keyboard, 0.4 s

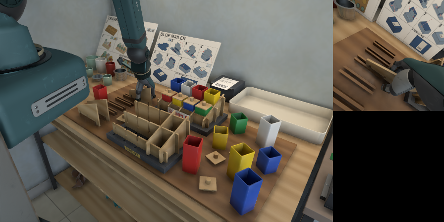R -108 474 867, -33 93 -17, 62 35 71, 15, tips 15 37 124, 23 66 105, 5 68 110. Base. Camera 498, 0 51 86, 100 0 0

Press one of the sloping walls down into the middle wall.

> d1 r22 w2 thumb 0 -1 0
